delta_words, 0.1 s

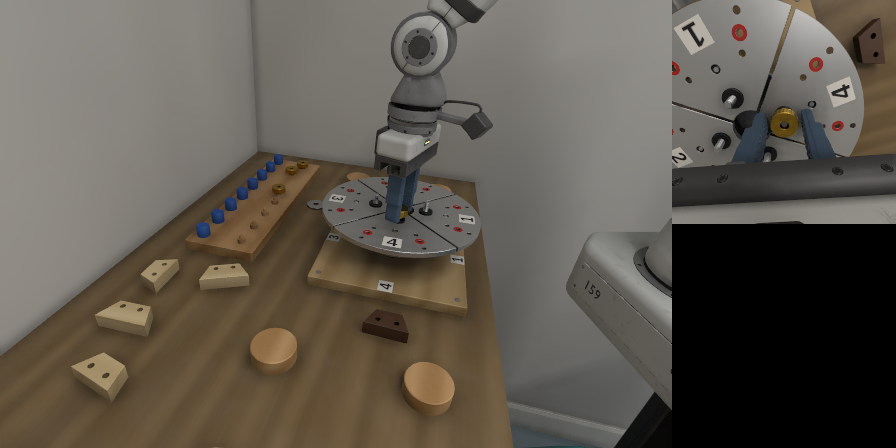R 110 271 517, 0 100 -1, -55 0 -84, 35. Base. Camera 388, 3 51 86, 100 -6 0

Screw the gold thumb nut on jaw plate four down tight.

R right 0 cw 1 close 35 B500500500
